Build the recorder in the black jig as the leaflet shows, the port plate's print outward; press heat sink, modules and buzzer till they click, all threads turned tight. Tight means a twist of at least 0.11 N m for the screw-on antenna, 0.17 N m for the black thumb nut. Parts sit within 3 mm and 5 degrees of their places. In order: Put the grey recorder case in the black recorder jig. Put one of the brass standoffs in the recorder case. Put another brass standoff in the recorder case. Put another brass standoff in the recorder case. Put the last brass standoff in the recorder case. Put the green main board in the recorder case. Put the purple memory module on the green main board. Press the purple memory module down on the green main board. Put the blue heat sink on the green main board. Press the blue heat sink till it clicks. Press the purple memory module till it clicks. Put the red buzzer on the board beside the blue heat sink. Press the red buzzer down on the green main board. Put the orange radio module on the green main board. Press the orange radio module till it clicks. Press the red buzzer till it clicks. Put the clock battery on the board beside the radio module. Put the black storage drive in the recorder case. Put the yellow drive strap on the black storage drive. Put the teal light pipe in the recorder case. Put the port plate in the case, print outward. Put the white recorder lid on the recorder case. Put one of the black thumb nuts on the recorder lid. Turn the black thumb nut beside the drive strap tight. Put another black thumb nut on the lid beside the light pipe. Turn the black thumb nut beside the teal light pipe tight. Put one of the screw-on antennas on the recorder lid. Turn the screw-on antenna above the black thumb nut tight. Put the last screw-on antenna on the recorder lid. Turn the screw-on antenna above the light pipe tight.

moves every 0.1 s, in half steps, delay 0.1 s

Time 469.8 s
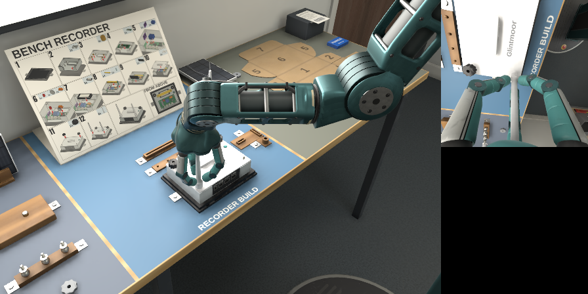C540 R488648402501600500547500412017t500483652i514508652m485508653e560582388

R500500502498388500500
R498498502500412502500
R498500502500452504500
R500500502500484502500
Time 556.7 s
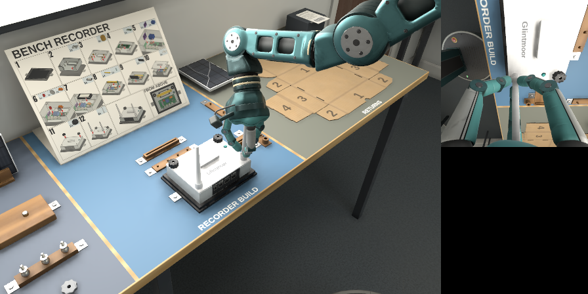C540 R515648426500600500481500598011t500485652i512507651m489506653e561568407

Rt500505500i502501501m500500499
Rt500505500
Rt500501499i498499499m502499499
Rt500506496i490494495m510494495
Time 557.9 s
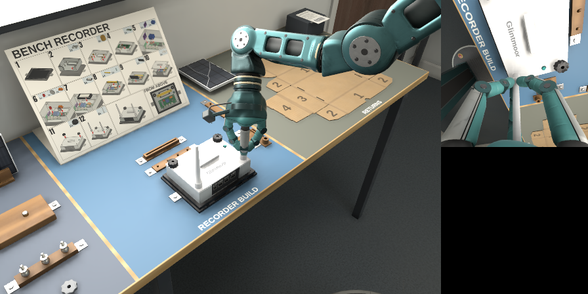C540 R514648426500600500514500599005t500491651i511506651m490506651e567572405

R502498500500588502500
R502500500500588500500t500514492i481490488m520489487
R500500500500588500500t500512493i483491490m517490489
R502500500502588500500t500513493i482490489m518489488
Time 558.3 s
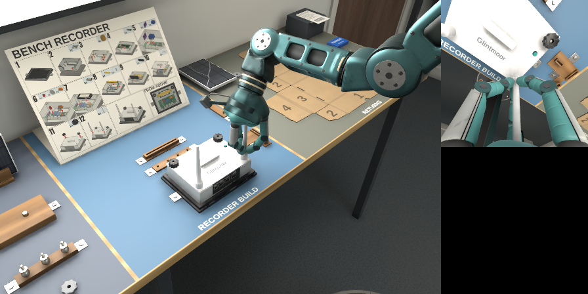C540 R514648426500600500569500573005t500491651i511506651m490506651e577579398

R502498498502584500500t500515491i480489486m521488485
R502498498500580500500t500517489i477488484m523487483
R502500500500572500500t500518489i476487483m524486482
R502500500500564500500i476487483
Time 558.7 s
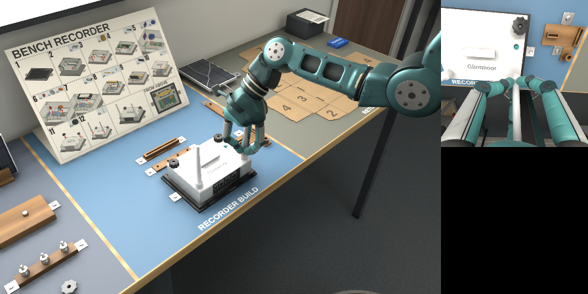C540 R514648426500600500598500521005t500491651i511506651m491505651e584583390

R502500498500552500500i476487483
R502498498500538500500
R502498498500520500500
hold
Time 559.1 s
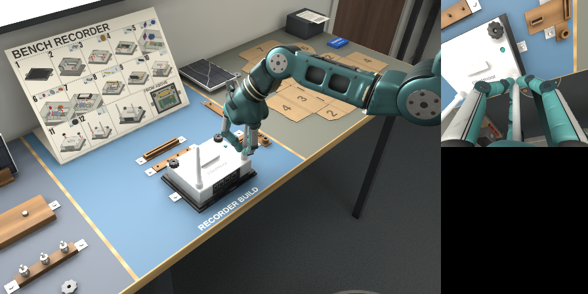C540 R514648426499600500599500484004t500492651i511506651m491505651e587584387

Rt500516490i478488484m523487483
Ri477488484
Rt500517489i476487483m524486482
Ri476487483
Ri476487483
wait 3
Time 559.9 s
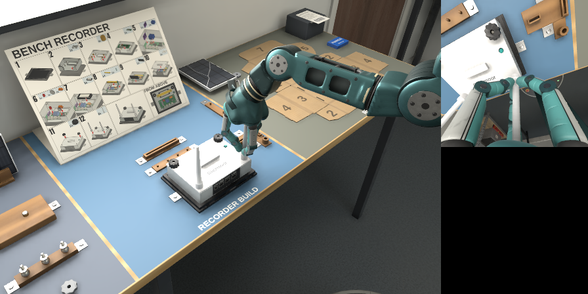C540 R514648426499600500598501481004t500492651i511506651m491505651e587585387

hold
Ri476488483
Ri476488483
Ri476488483
Ri476488483
Ri476488483
Ri476488483
Ri476488483
Ri476488483
Ri476488483
Rt499517490i476488483
Ri476488483
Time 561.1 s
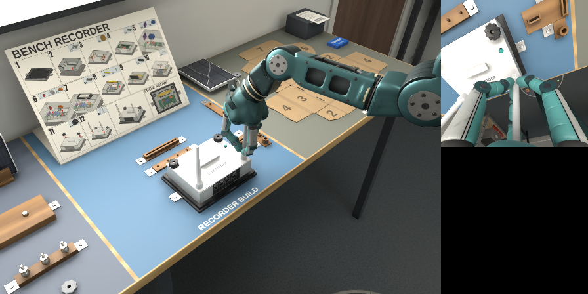C540 R514648426499600500598501481004t500492651i511506651m491505651e587585387

Ri476488483
Ri476488483
Ri476488483
Ri475488483
Ri475488483
Ri475488483
Rt499517490i475488483
Rt499517490i475488483
Rt499517490i475488483
Rt499517490i475488483
Rt499517490i475488483
Rt499517490i475488483
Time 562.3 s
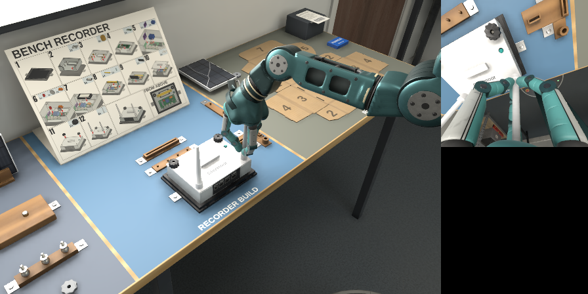C540 R514648426499600500598501481004t500491651i511506651m491505651e587585387

Rt499517490i475488483
Rt499517490i475488483
Rt499517490i475488483
Rt499517490i475488483
Rt499517490i475488483
Rt499517490i475488483
Rt499517490i475488483
Rt499517490i475488483
Rt499517490i475488483
Rt499517490i475488483
Rt499517490i475488483
Rt499517490i475488483
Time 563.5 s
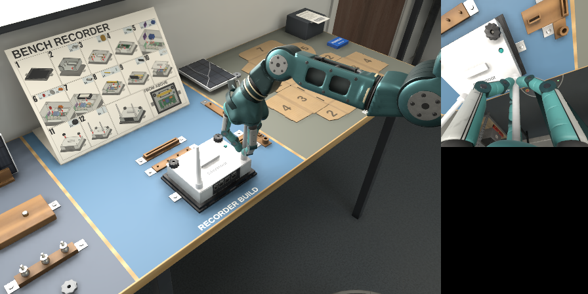C540 R514648426499600500598501481004t500491651i511506651m491505651e587585387

Rt499517490i475488482
Rt499517490i475488482
Rt499515491i478490485m521488485
Rt500506497i490496495m509495495
Rt500499500i500500501m499500500
Rt500499500i501500500
Rt500499499i501501499m499501499
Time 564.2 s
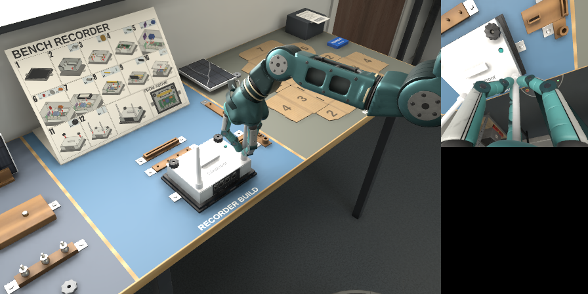C540 R514648426500600500598500481008t500489652i512507652m489506652e587585387

Rt500499499i501501499m499501499
Rt500498500i502501500m497501500
Rt500498500i502501500
R500500500500502500500
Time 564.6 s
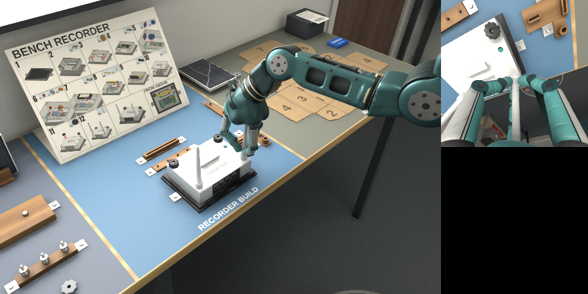C540 R514648426500600500598500481012t500487652i514508651m488507651e587585387

Rt500497500i500500501
Rt500497501m499501501
Rt500497501i500500501m498501501
hold
Rt500498500i501501500m498501500
R500494500t500493500i506504500m494504500
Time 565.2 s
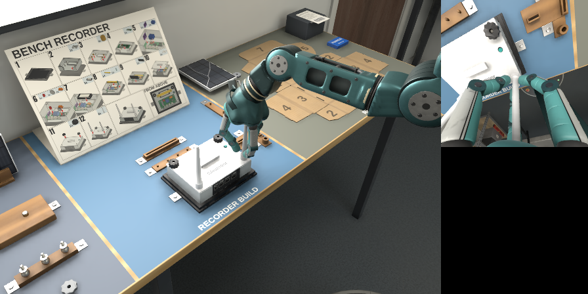C540 R514648426500600500598500480018t500483652i515509653m485509652e587585386

R502486500t500488500i511506500m489506500
R502470500t500484500i514508500m486508500
R502454500t500483500i516509500m484509500
R500440500t500483500i516509500m484509500
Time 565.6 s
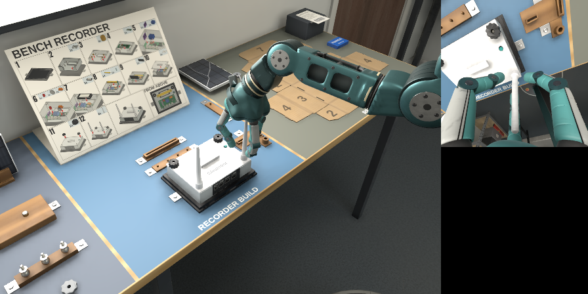C540 R515644426500600500598500480046t500468653i527515653m473515652e587585386

R500432500t500483500i516509500m484509500
R498426500t500483500i516509500m484509500
R500426500t500482500i516509500m484509500
R508432497t500482500i516509500m484509500
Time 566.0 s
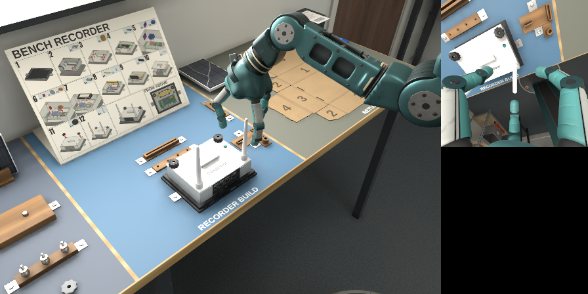C540 R514630426499600500598501480091t500446653i546527653m454527653e587585387

R517436491t500483500i516509500m484509500
R533444481t500483500i516509500m484509500
R546450474t500483499i514508499m486508499
R554460469t500492500
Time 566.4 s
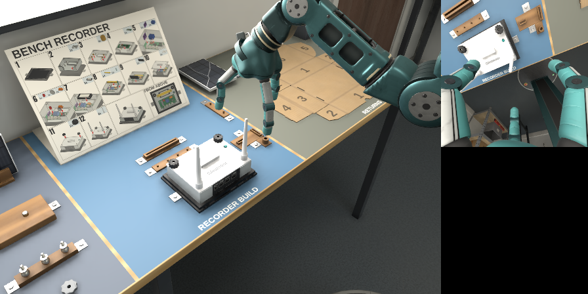C540 R519617423499600500598501480138t500422653i567539653m433539653e587585386

R552466470t500497500m496502500
R540478477
R527486486
R512494495
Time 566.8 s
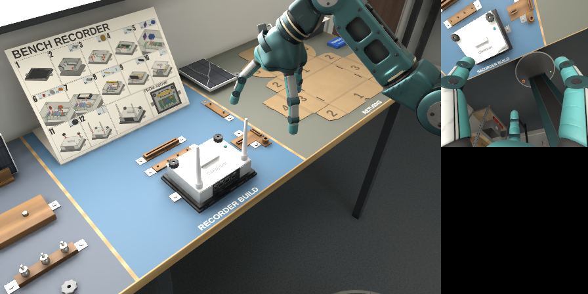C540 R529611418499600500598501480148t500416653i573542652m427542652e593586382

R504498498
hold
hold
hold
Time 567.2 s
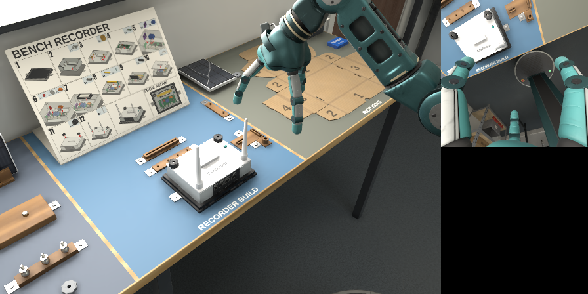C540 R530611417500600500598500480148t500416653i573542652m427542653e594586382

hold
hold
hold
hold
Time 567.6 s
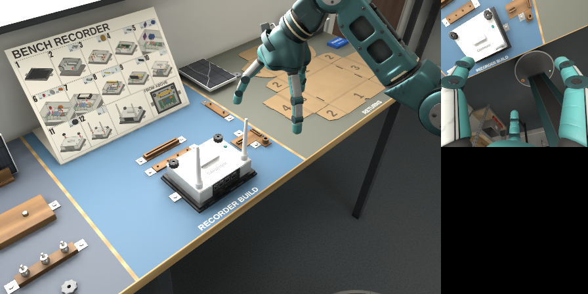C540 R530611417500600500598500480148t500416653i573542652m427542653e594586382

hold
hold
hold
hold
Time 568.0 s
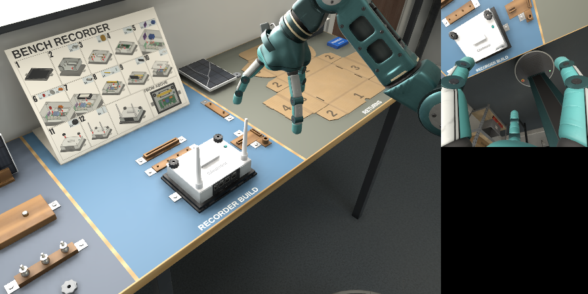C540 R530611417500600500598500480148t500416653i573542652m427542653e594586382

done
